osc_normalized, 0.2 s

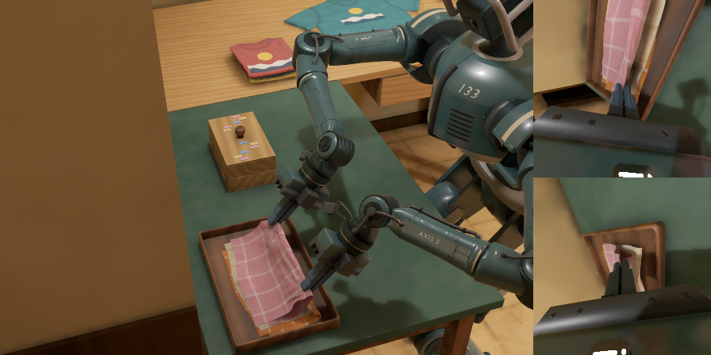R 543 55 63, 65 1 -76, -76 -1 -65, 2. L 535 255 64, 65 0 -76, -76 0 -65, 2. Base. Camera 835 1088 1062, -20 -75 -63, -96 28 -3

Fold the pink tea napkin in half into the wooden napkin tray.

[-0.031, 0.000, 0.009, 0.000, 0.000, 0.000, 1.00, -0.028, -0.002, 0.009, 0.000, 0.000, 0.000, 1.00, 0.000, 0.000, 0.000]
